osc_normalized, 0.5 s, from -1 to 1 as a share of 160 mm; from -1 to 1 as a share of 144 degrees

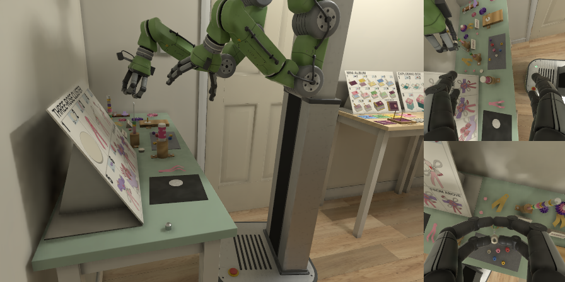R 563 8 191, 34 18 -92, 47 -88 0, 0, tips 18 -8 130, 18 5 130, -18 13 130, -18 -13 130. L 336 124 252, 38 -44 -82, -93 -16 -34, 126, tips 18 74 147, 18 -74 147, -18 -74 147, -18 74 147. Base. Camera 336 1015 378, -8 -94 -33, -100 7 4

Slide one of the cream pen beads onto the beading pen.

[0.032, 0.018, -0.115, 0.000, 0.000, 0.000, 1.00, 0.000, 0.000, 0.000, 0.000, 0.000, 0.000, 0.000, 0.000, 0.000, 0.000, 0.000, 0.000, 0.000, 0.000, 0.000, 0.000, 0.000, 0.000, -1.00, 0.000, 0.000, 0.000, 0.000, 0.000, 0.000, 0.000, 0.000, 0.000, 0.000, 0.000, 0.000, 0.000, 0.000, 0.000]
